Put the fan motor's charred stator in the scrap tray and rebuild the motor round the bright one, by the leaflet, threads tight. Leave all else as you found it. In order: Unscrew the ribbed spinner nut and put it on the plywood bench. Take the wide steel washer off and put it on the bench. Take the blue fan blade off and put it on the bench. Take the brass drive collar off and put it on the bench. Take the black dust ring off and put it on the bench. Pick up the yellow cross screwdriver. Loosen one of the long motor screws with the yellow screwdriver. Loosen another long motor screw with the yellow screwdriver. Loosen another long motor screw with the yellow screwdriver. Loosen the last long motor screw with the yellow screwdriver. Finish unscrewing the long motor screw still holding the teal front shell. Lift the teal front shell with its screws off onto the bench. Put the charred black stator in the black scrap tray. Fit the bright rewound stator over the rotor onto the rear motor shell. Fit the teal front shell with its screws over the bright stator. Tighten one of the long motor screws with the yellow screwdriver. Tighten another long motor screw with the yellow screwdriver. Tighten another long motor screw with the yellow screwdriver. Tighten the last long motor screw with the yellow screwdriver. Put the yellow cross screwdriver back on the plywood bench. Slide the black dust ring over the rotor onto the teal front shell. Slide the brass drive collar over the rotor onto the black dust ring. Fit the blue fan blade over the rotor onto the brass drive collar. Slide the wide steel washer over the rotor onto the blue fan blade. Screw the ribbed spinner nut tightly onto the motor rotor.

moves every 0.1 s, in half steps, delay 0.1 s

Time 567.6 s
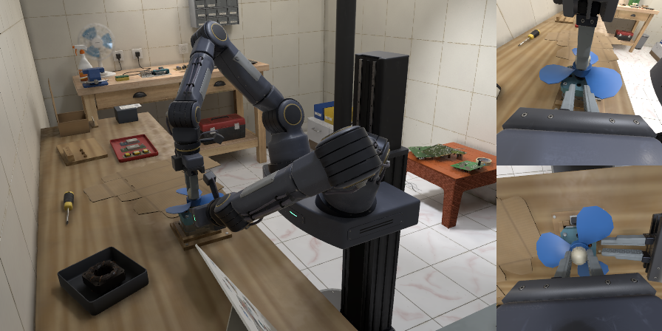C522 R454629514500600501525501403029e470530579 L459635502455541580587500549016e539567420

R500502500498608501500e517488485
R502502499498604501500
R502502499500568500500
hold
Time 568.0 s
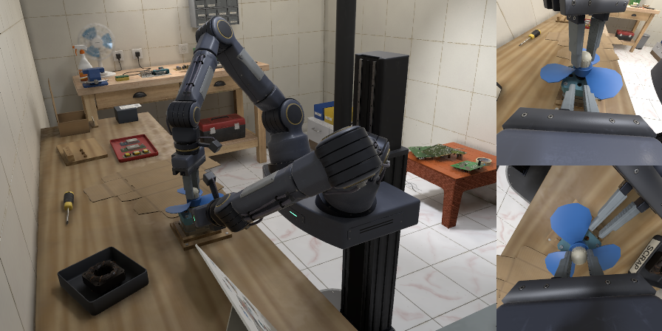C522 R454629514500600500454500411029e474527576 L459635502455541579587500549015e539567420

hold
hold
R501502498498502501516
hold
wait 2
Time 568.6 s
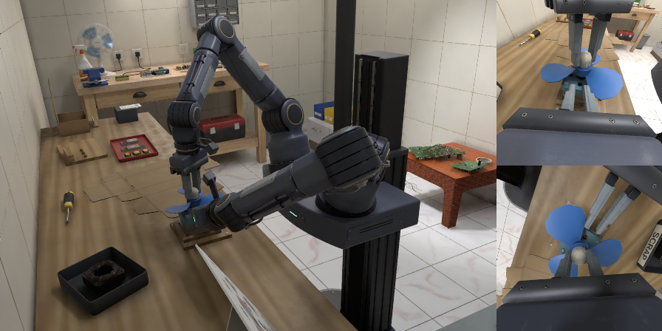C522 R454629514500600500451500413031e474527576 L459635502455541579587500549016e539567420

R501500502
hold
R501498502
hold
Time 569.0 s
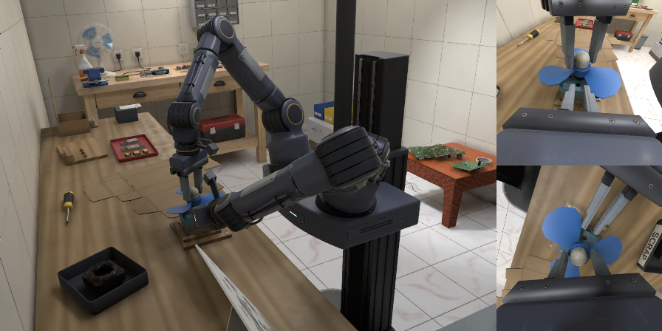C522 R454629514500600500450500413045e474527576 L460635503456541580588500548016e539567420

hold
hold
R501480502 L508498490
R501458504 L515498478
R502434508500494500500 L526500458
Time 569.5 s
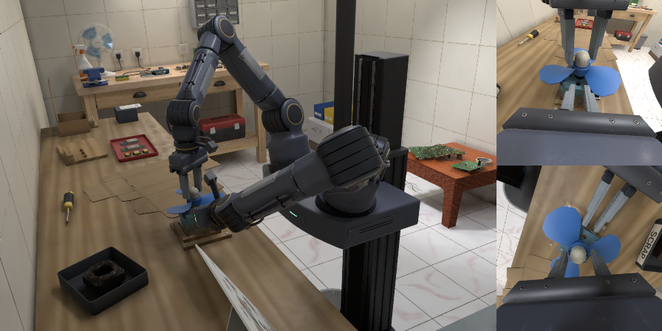C522 R454625514500600500450500413045e476526578 L461635500456541580587500548016e542566419

R501422512500484500526 L534498442
R499438527500466500500 L539490434498500499500
R498462542500450500500 L537480435493500496540
R496474549500440500500 L535460437483500492540
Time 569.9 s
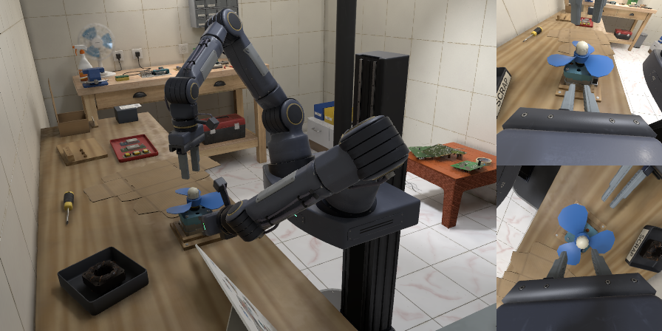C522 R453612519500600500472500404061e480522586 L469633486456543579587500549016e553560420

R497478552500438500500 L534442442478500487540
R497478552500434500500 L532434446476502486540
R498480550501436502500 L527440454478502487537
R497480550502436501500 L520456466483500492500
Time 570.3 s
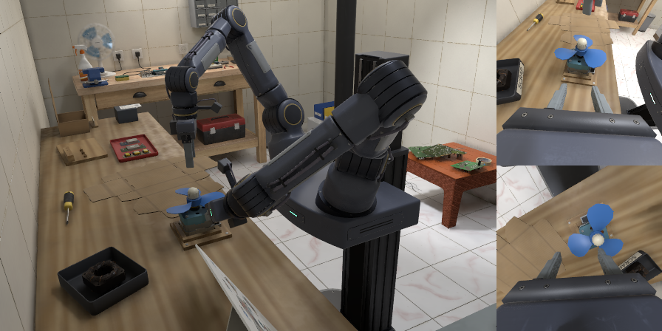C522 R452608529500600499519499402071e484521596 L475621474462560570588500548062e561538433

R497480550502438499500 L513472478488500495500
R498484540500450500500 L506486490
R499488529500464500500
R502494514500480500500
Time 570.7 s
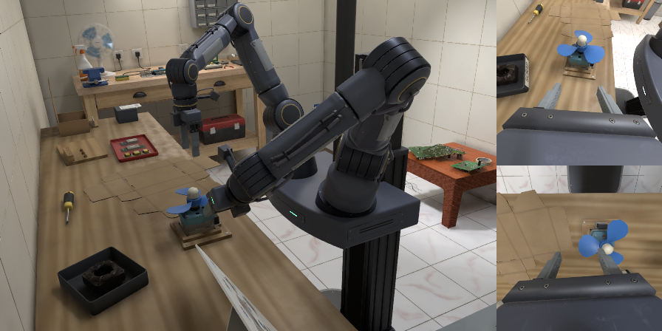C522 R451604538500600500554500416071e489520602 L477617471463564567588500548070e563534437

hold
hold
hold
R501498502
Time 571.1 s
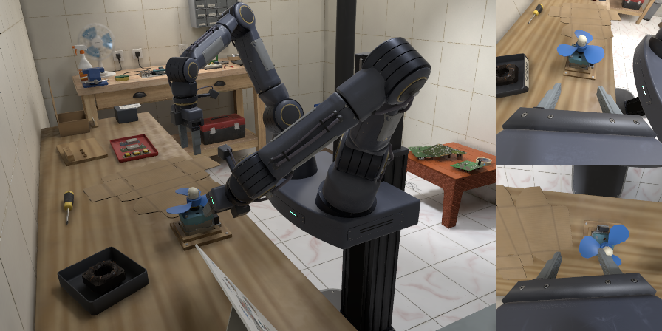C522 R452604538500600500557500418071e489520602 L477617471463564567588500548070e563534437

hold
hold
hold
hold
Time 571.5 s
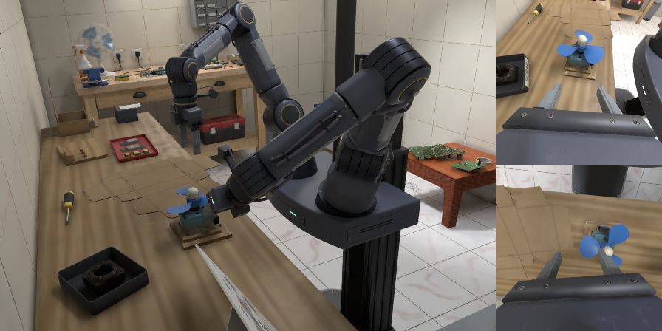C522 R451604538500600500556500417071e489520602 L477617471463564567588500548070e563534437

hold
hold
hold
hold
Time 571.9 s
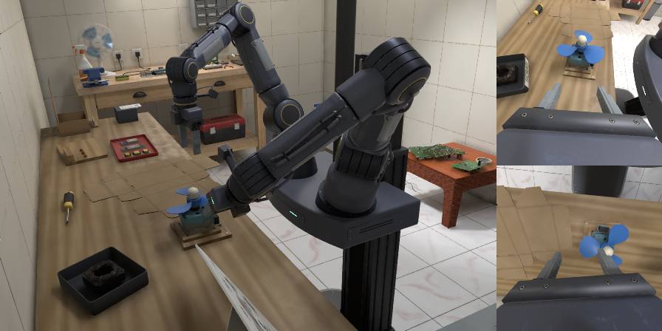C522 R451604538500600500556500417071e489520602 L477617471463564567588500548070e563534437

done
